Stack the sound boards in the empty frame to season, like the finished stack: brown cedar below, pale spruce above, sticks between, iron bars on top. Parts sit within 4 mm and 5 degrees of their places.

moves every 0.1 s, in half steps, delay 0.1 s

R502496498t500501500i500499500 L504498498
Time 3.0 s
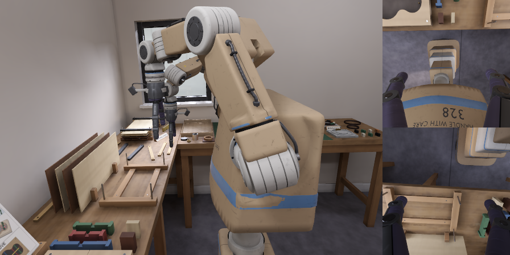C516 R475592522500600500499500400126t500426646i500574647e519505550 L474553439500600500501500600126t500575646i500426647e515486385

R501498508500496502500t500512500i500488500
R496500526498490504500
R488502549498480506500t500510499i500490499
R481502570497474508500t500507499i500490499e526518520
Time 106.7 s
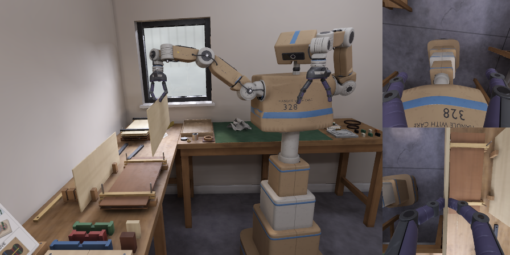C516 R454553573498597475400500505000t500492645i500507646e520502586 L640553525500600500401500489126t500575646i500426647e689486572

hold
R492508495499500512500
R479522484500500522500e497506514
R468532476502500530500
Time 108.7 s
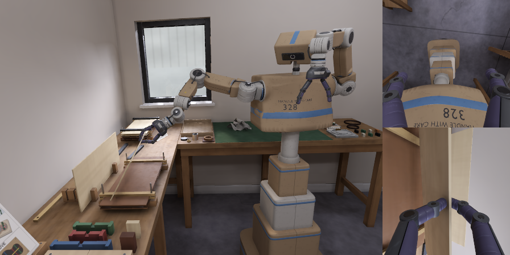C516 R432606553416549477449414502000t500494644i500509647e510530610 L639553526500600500401500489126t500575646i500426647e689486572

R530568504501500516500
R536560503t500521488i500461471e479528441
R538554501500500504500
R534556499
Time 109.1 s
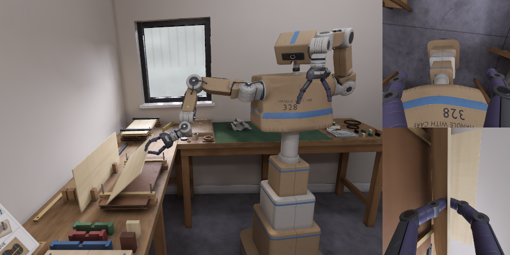C516 R438620554412541477457410501000t500493644i500508646e505537601 L639553525500600500401500489126t500575646i500426647e689486572

R528560500
R522564502t500523487i500463473
R518564503
R512560501e495546436
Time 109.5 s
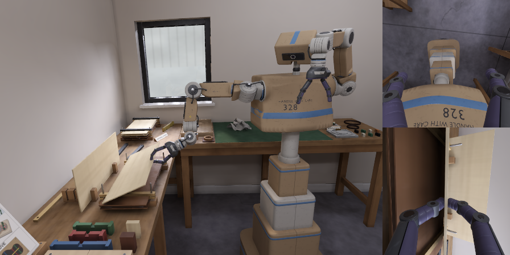C516 R443633553411541477458409501000t500492645i500507645e503545589 L639553525500600500401500489126t500575646i500426647e689486572

R512558501e501546436
R508550503t500525485i500465476
R508540503
R504522504
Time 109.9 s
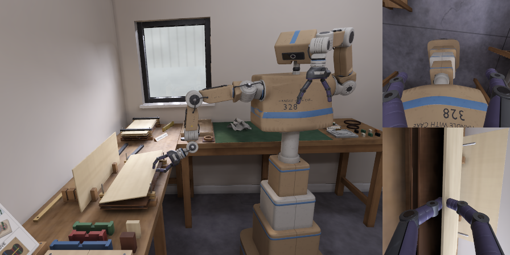C516 R445646553411540477458409501000t500491646i500506645e503554577 L639553525500600500401500489126t500575646i500426647e689485572

hold
hold
hold
R502502504500502498500
R503508508498504498500t500521489i500473484
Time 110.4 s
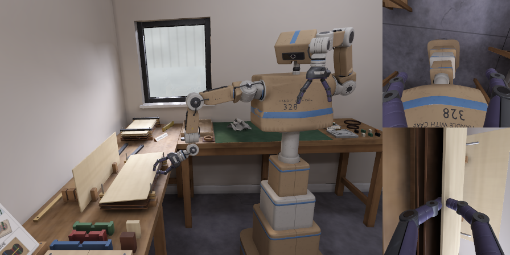C516 R445648553411540477459409501000t500490646i500506645e503557574 L639553526500600500401500489126t500575646i500426647e689485572

R503504508t500507497i500490496
R502496506500502498500t500499500i500501500
R504492502t500497499i500503500
R506492502t500497499i500505500
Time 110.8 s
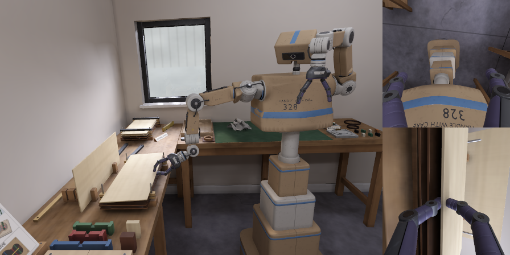C516 R445649554411540479458409502002t500488647i500506645e504558574 L639553525500600500401500489126t500575646i500426647e689485572

R512494503
R516500503
R520504500
R520504500
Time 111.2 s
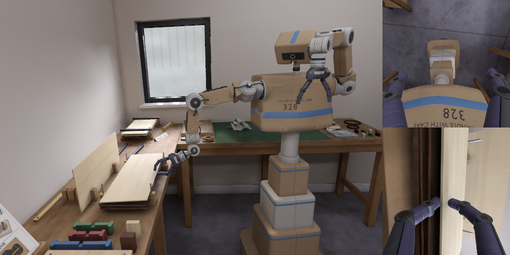C516 R447649554411541479458409502010t500484647i500511645e504558574 L639553526500600500401500489126t500575646i500426647e689485572

R518498503e502504504
R518496503i500501501e501502508
R510490503i500502501
R502486502i500503501
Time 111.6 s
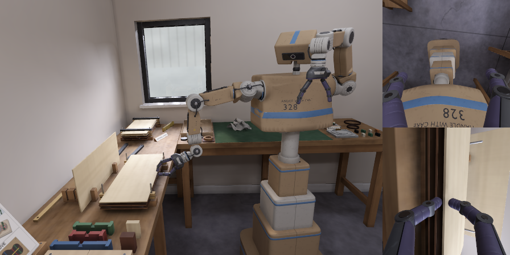C516 R450650554411541479458409502010t500485646i500511645e504559574 L639553525500600500401500489126t500575646i500426647e689486572

R494488500
R490492501
R492496503
R500494502
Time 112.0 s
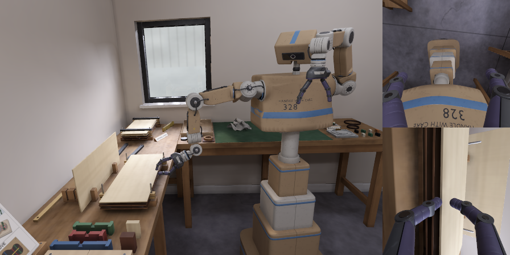C516 R449649554411541479458409502012t500485646i500514646e503557575 L639553525500600500401500489126t500575646i500426647e689486572

R520486502
R540470501t500499500i500502500
R552444502
R552420500t500496500i500505500
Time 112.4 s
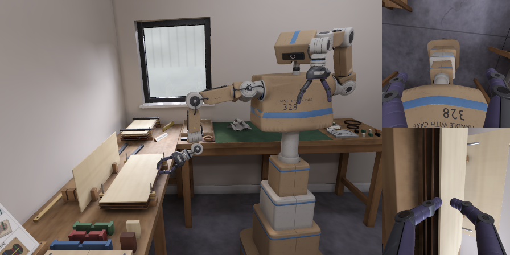C516 R452646554411541479458409502013t500485646i500514646e503555576 L639553525500600500401500489126t500575646i500426647e689486572

R532400501t500496500
R510388503t500494500i500506500e504416548
R500382502
R498384502t500495500i500506500
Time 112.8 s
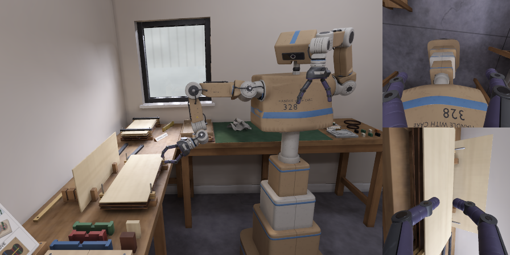C516 R459628553411541480457410502023t500480646i500519646e503541583 L639553525500600500401500489126t500575646i500426647e689486572

R500398502
R502414504
R502426504t500497500i500503500e538530625
R500436504t500498500e530558600
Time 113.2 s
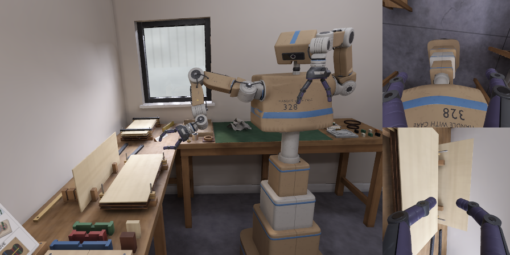C516 R459607553411541479458409503033t500475646i500525646e509529606 L639553526500600500401500489126t500575646i500426647e689486572

R500446506e519562563
R500466506e506538524
hold
hold
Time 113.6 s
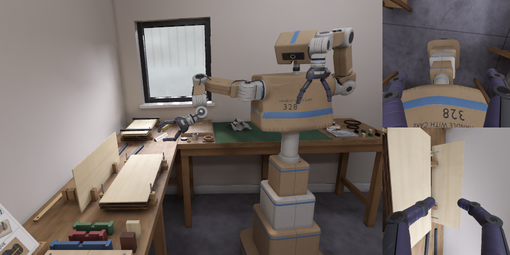C516 R459597554411541479458409503037t500473646i500527646e513539621 L639553526500600500401500489126t500575646i500426647e689486572

hold
hold
B502497499
B506492497
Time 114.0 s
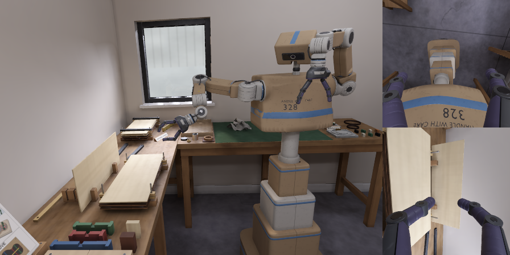C516 R459597554411541479458409503037t500473646i500527646e513539621 L639553526500600500401500489126t500575646i500426647e689486572

B511486494
B515480492
B519475490
B522470488
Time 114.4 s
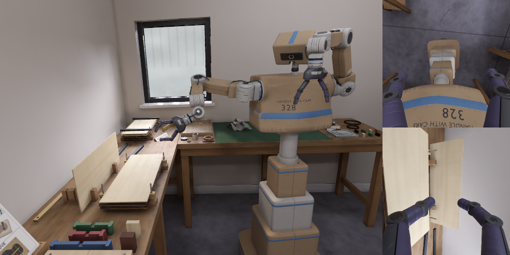C516 R453597552411541480458409503037t500473646i500527646e509539618 L634553522500600500400500491126t500575646i500426647e683486567

B527463485
B530459483
B533455482
B536450480
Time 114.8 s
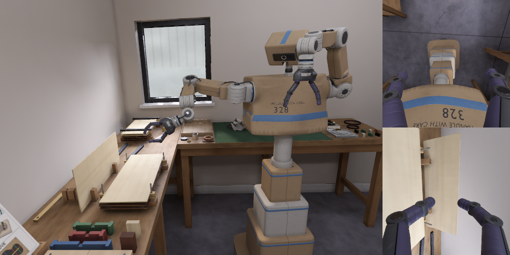C516 R439597548410541484458409505037t500473646i500527646e497539612 L617553510500600500400500495126t500575646i500426647e669486553

B539447479
B541444477
B542443477
B544439476
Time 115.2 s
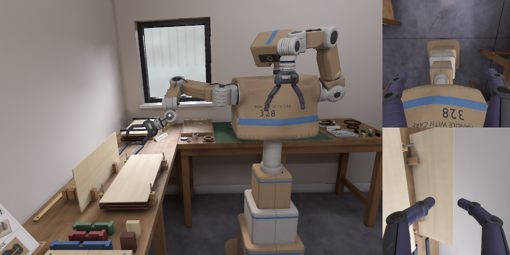C516 R416597543409541489458409507037t500473646i500527646e478539603 L592553494500600500400500501126t500575646i500426647e646486535

B544439476
B545437475
B544439475
B545439475
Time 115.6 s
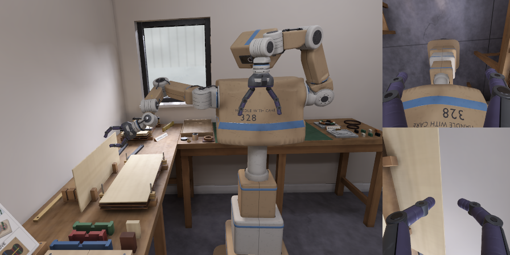C516 R389597538409541496459409510037t500473646i500527646e455539595 L561553477500600500400500508126t500575646i500426647e619486514

B544440476
B543441477
B540444478
B537448479
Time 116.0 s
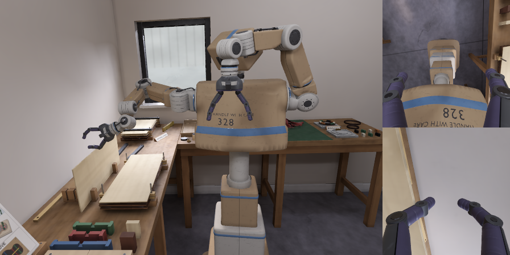C516 R363597536409541502460409513037t500473646i500527646e433539587 L530553463500600500401500515126t500575646i500426647e590486496

B536451480
B533455482
R504494500 B530459484
B526464486
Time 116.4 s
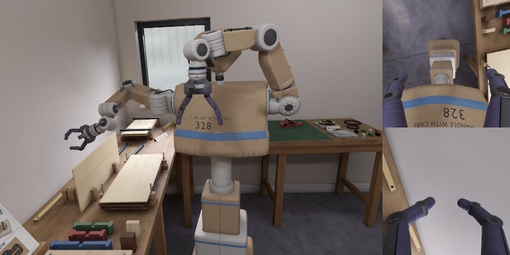C516 R341597536409541507461409515037t500473646i500527646e414539583 L504553453500600500402500521126t500575646i500426647e566486482

B523469487
B519475489
B515480492
B511486494
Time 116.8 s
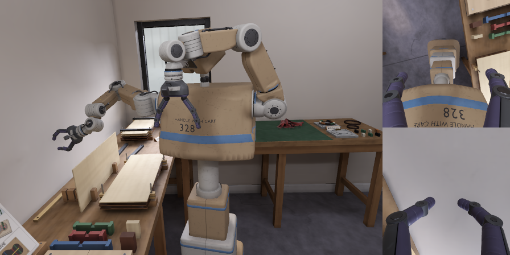C516 R326597536409541511461409517037t500473646i500527646e401539581 L486553448500600500403500524126t500575646i500426647e549486475

B506492497
hold
hold
hold
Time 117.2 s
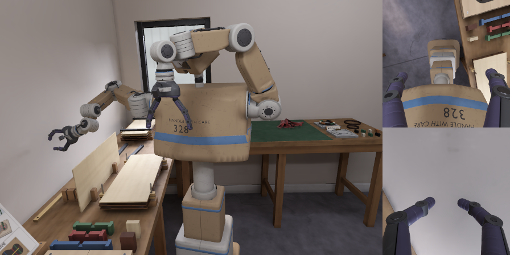C516 R322597536409541512461409517037t500473646i500527646e398539580 L481553446500600500403500525126t500575646i500426647e544486472

hold
hold
hold
hold
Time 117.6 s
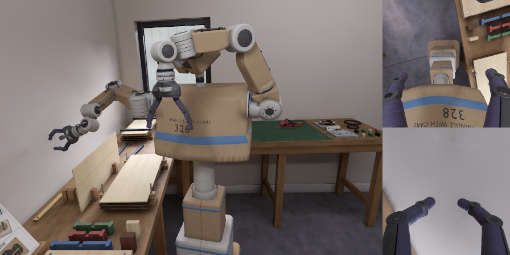C516 R322597536409541512461409517037t500473646i500527646e397539580 L481553446500600500403500525126t500575646i500426647e544486472

hold
R503512490497496488500
R500532478494492476500
R500554468491490463500
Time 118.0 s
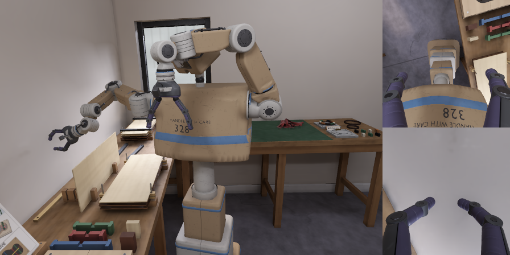C516 R322598536411543511459411517037t500473646i500527646e397539579 L482553446500600500403500525126t500575646i500426647e544486472

R499568460488488453500
R499572456488486449500
R496572454486484447500e468520472
R496570454486484447500e465524467
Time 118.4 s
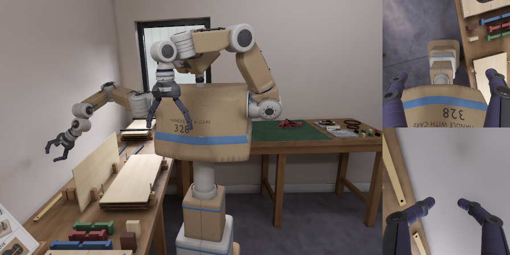C516 R322612527427569500433429518037t500473646i500527646e392540575 L481553446500600500403500525126t500575646i500426647e544486472

R498570454486482445500
R498574454486484447500
R496580454486484447500
R497582456488484449500
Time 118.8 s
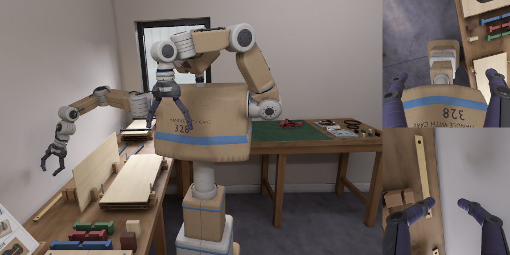C516 R321629517459590486409461514037t500473646i500527646e383544566 L481553446500600500403500525126t500575646i500426647e544486472

R499584460488486453500
R498566468489490463500
R498544480492492475500
R501518492497496486500
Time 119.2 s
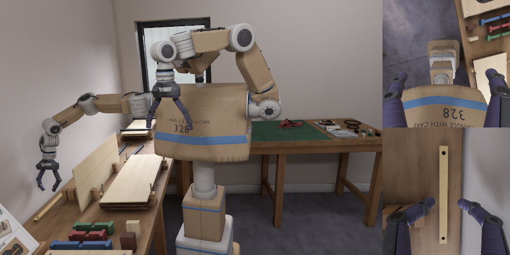C516 R321646508492597476400494507037t500473646i500527646e372550545 L481553446500600500403500525126t500575646i500426647e544486472

R504504500
R504496502
hold
hold
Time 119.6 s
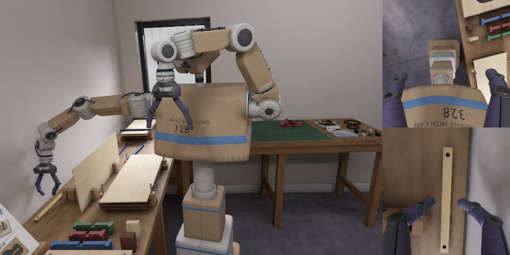C516 R321649507499597474400500505037t500473646i500527646e371553538 L481553446500600500403500525126t500575646i500426647e544486472

hold
R502494502
hold
hold
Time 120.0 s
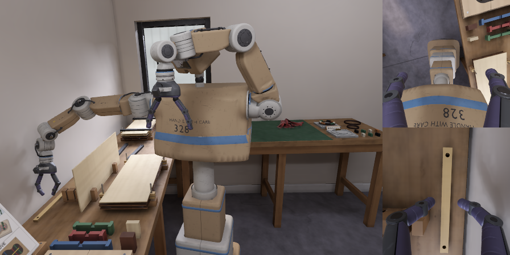C516 R321649507499597475400500505037t500473646i500527646e371553538 L481553446500600500403500525126t500575646i500426647e544486472

hold
R502512502
R502530500t500501500
R504548500498500502500t500504499i500494499
R504556502498500502500t500503500i500497500
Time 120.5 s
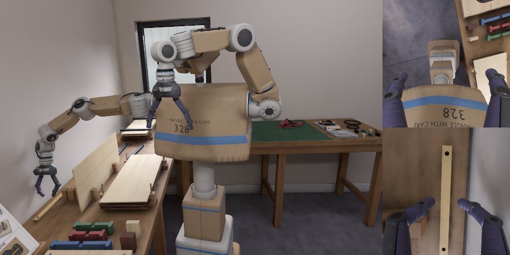C516 R320652507499597474400500505037t500473646i500527646e370554536 L481553446500600500403500525126t500575646i500426647e544486472

R506548504t500507498i500490498
R506538502t500504501i500497501
R504522502t500504501i500497501
R504510502t500503501i500497501
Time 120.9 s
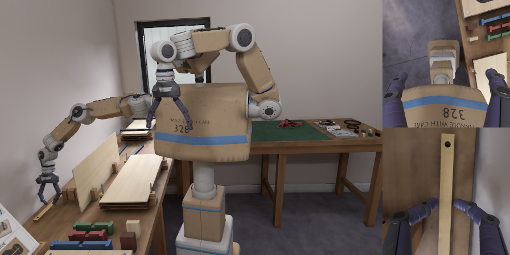C516 R321663507499597474400500505023t500480645i500520645e370560532 L481553446500600500403500525126t500575646i500426647e544486472

Rt500505500i500495500
Rt500506500i500495500
Rt500505498i500493497
R502498502t500515493i500477490
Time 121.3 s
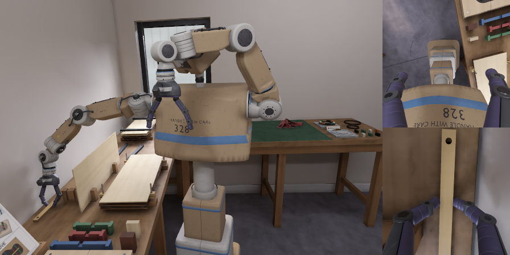C516 R321665507499596474400500505019t500482647i500518647e371561531 L482553446500600500403500525126t500575646i500426647e544486472

Rt500524487i500465480
R502494502t500527486i500462478
R502482500
R502466500t500524488i500465480
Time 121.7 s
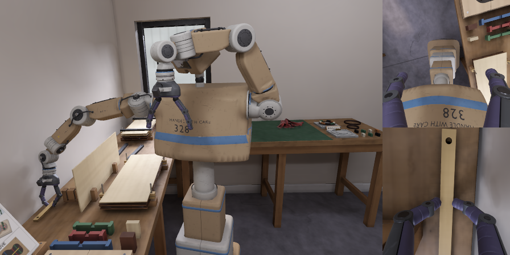C516 R321665507499596474400500505015t500484645i500516646e371561531 L481553446500600500403500525126t500575646i500426647e544486472

R504452502t500518492i500473487
R506446502t500511496i500482493
R506448502
R506460502t500515494i500478490
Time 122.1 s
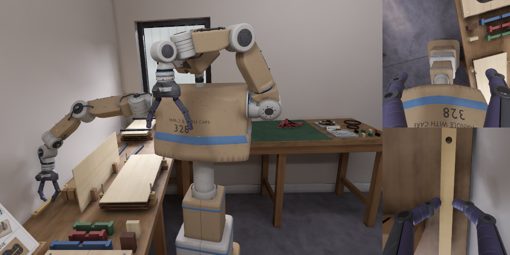C516 R321658507498596474400499505016t500484646i500517646e370556535 L481553446500600500403500525126t500575646i500426647e544486472

R504476502t500513495i500482493
hold
hold
Ri500481492
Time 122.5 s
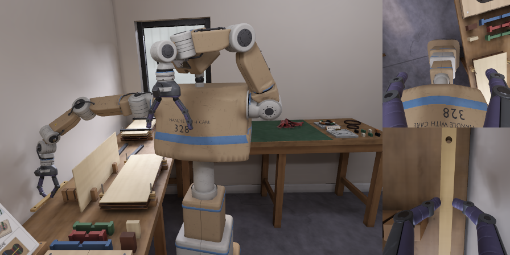C516 R321653507498596474400499505017t500484646i500517646e371554538 L481553446500600500403500525126t500575646i500426647e544486472

R506492500500498500500
R512478495500494500500
R521458488500490500500
R532434479500484500500
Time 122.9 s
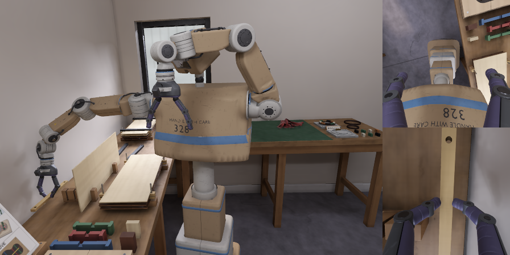C516 R321652507499597474400500503016t500484646i500517646e371553538 L481553446500600500403500525126t500575646i500426647e544486472

R542416475500478500500t500514494i500479491
R546406472500472500500t500517493i500476489
R548404472500472498500t500519491i500472486
R550404470502472498500t500522489i500468483
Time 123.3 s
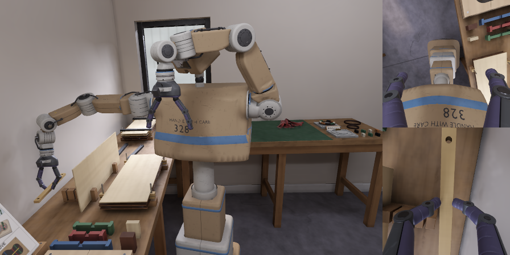C516 R328636502502596474401499489016t500484646i500517646e373549545 L481553446500600500403500525126t500575646i500426647e544486472

R550404468502472498500t500524488i500465480
R546418470500474500500t500526486i500462477
R542434475500478498500
R542442477502478498500
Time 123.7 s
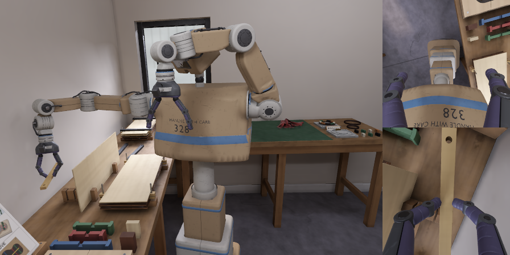C516 R337618496506597475405498470015t500485645i500516646e373546547 L481553446500600500403500525126t500575646i500426647e544486472

R552440466502470498500t500525487
R565434455500462500500
R574436450498456500500e504444476
R580444448498454500500e506442471
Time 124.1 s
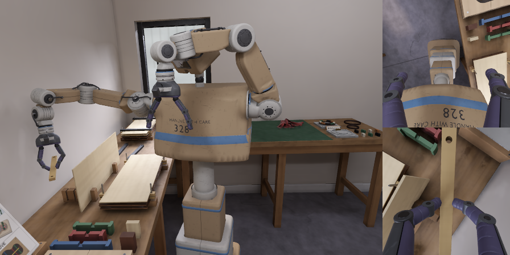C516 R347606489511597478413499451015t500485645i500516646e374535544 L481553446500600500403500525126t500575646i500426647e544486472

R586458445500450500500e509436461
R590468441500448498500e514430453
R592480439500446498500e520426442
R592488439498446498500e517442436
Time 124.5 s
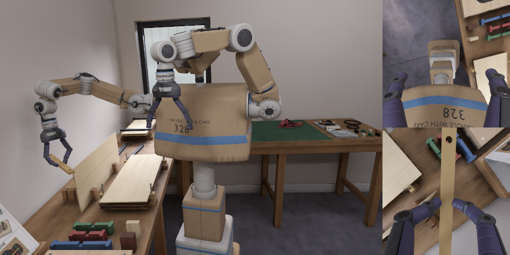C516 R364597478517597484435499424015t500485645i500516646e376522537 L481553446500600500403500525126t500575646i500426647e544486472

R592496439498446498500
R590504439498448498500
R586520443498450500500
R580538446498452500500
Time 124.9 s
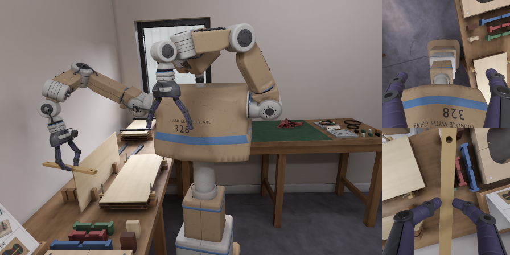C516 R383597465522597493468500405015t500485645i500516646e379512523 L481553446500600500403500525126t500575646i500426647e544486472

R567560457498462498500
R552580466498470498500
R532592479498482498500
R515590489496492500500
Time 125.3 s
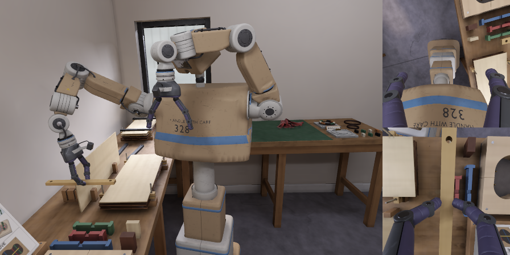C516 R397610456524597500497501400015t500485645i500516646e381513506 L481553446500600500403500525126t500575646i500426647e544486473

R504576496
R500554500
R500528502
L504498502
